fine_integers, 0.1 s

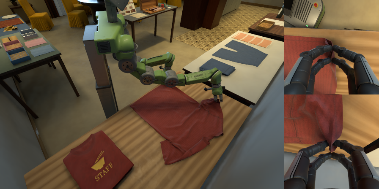R 760 -357 875, 36 -23 -90, 55 84 1, 0, tips 18 -9 144, 18 7 143, -18 4 142, -18 -5 142. L 440 -10 849, 0 0 -100, 85 52 0, 0, tips 18 8 144, 18 -7 143, -18 -8 144, -18 8 144. Base. Camera 20 -947 1694, 14 69 -71, 98 -21 -2
76004,-35694,87489,7736,25957,-1659,40,1820,-895,14394,1842,744,14308,-1842,439,14205,-1842,-493,14193,44049,-990,84867,-15368,-27389,1,0,1821,846,14380,1842,-653,14282,-1842,-758,14376,-1842,764,14396,0,0,0

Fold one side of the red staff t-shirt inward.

74922,-36589,89353,8483,25931,-1709,0,1896,1709,12783,1842,-2838,11808,-1842,-2752,11900,-1842,2704,11945,43446,-1222,85801,-15242,-27445,-2,0,1821,-1677,12770,1842,2815,11861,-1842,2954,11753,-1842,-3020,11685,5,4,1
